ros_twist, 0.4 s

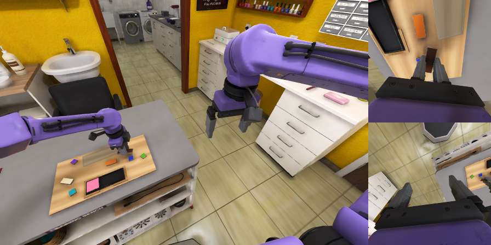R 378 -193 324, 0 0 -100, 0 100 0, 94. L 571 184 55, 1 0 -100, 99 -11 1, 23. Base. Camera 131 -16 625, 70 -14 -70, -20 -98 0

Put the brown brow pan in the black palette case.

right_twist: {linear: {x: 0.000, y: 0.000, z: 0.000}, angular: {x: 0.00, y: 0.00, z: 0.00}}
right_gripper: {position: 0.094}
left_twist: {linear: {x: -0.165, y: 0.120, z: -0.024}, angular: {x: -0.02, y: 0.00, z: 0.58}}
left_gripper: {position: 0.017}
cmd_vel: {linear: {x: 0.000, y: 0.000}, angular: {z: 0.000}}
